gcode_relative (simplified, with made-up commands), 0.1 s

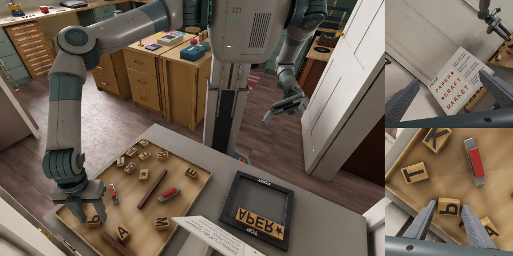R 670 -531 874, 7 0 -100, -5 100 0, 56. L 360 128 1059, 83 -54 15, -32 -67 -67, 128. Base. Camera 968 -223 1530, -75 1 -66, 0 100 2

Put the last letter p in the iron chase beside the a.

T1 G91 G1 X-0.4 Y-0.2 Z-0.3 A0.2 B-0.4 C0.0 S36.8
